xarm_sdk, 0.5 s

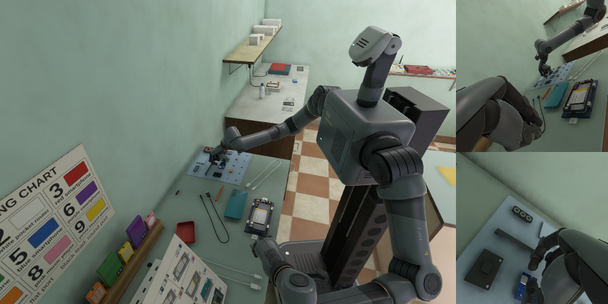R 542 -322 847, -13 5 -99, 86 -50 -14, 4, tips 17 31 108, 25 61 109, 6 44 74, -13 40 67. L 408 284 981, 8 -43 -90, -34 84 -43, 0, tips 16 -41 123, 24 -52 125, 6 -51 124, -13 -52 121. Base. Camera 530 687 1687, -3 -80 -60, -100 6 -3
right.set_servo_cartesian([542.4, -322.1, 846.7, -171.9, 1.4, 60.0])
right.set_gripper_position(39)
right.move_thumb(17.2, 31.4, 107.8)
right.move_index(25.2, 60.8, 108.7)
right.move_middle(5.6, 43.9, 74.5)
right.move_ring(-13.1, 40.3, 67.1)
left.set_servo_cartesian([408.1, 283.6, 980.7, -154.6, -4.7, -160.2])
left.set_gripper_position(0)
left.move_thumb(16.3, -41.0, 122.9)
left.move_index(23.9, -52.0, 124.9)
left.move_middle(5.6, -50.5, 124.4)
left.move_ring(-13.0, -51.6, 121.1)
base.move(0.0, 0.0, 0.0)

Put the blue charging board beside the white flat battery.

right.set_servo_cartesian([541.4, -322.3, 832.0, -171.9, 1.4, 60.0])
right.move_thumb(17.3, 31.4, 107.9)
right.move_index(25.1, 61.1, 108.6)
right.move_middle(5.6, 43.8, 74.3)
right.move_ring(-13.2, 40.5, 66.6)
left.set_servo_cartesian([408.2, 283.6, 980.8, -154.6, -4.7, -160.2])
left.set_gripper_position(2)
left.move_thumb(16.4, -44.0, 122.4)
left.move_index(23.9, -50.0, 124.0)
left.move_middle(5.6, -49.8, 124.1)
left.move_ring(-13.5, -51.8, 121.1)
base.move(-0.1, 0.0, 0.0)
